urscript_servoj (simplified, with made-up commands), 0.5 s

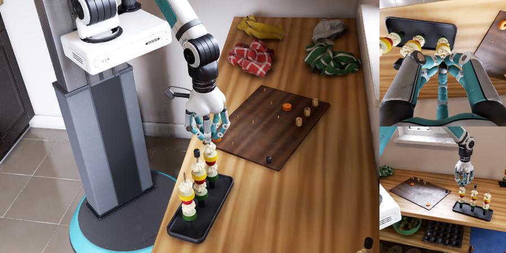R joints 0 34 98 0 48 -70, 620 -1 1026, 0 0 -100, 34 94 0, 21, tips 0 -17 146, 17 -5 146, 11 15 146, -12 16 146, -17 -6 146. Torso joints 780. Base. Camera 1431 -606 1797, -67 45 -59, 61 79 -8
servoj([0.0048, 0.5938, 1.7039, 0.0026, 0.8414, -1.2286])
rq_move(221)
set_thumb([0.000, -0.017, 0.146])
set_index([0.017, -0.005, 0.146])
set_middle([0.011, 0.015, 0.146])
set_ring([-0.012, 0.016, 0.146])
set_little([-0.017, -0.006, 0.146])
set_torso([0.780])
set_base([0.000, 0.000, 0.0000])

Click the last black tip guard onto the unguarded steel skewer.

servoj([-0.0261, 0.5408, 1.6762, 0.0022, 0.9218, -1.1972])
rq_move(216)
set_thumb([0.000, -0.020, 0.146])
set_index([0.019, -0.006, 0.147])
set_middle([0.012, 0.016, 0.146])
set_ring([-0.012, 0.017, 0.146])
set_little([-0.019, -0.006, 0.147])
